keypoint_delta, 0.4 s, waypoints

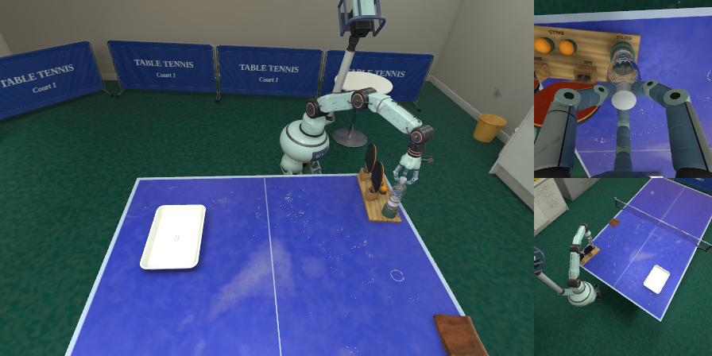R 688 919 1094, 0 100 0, -47 0 -88, 25, tips 0 -19 145, 18 10 146, -17 11 146. Base. Camera 1178, 2 65 76, 100 -3 0

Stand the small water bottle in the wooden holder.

R500512500493499487508499513t501517491i477486486m520488489 B500500500
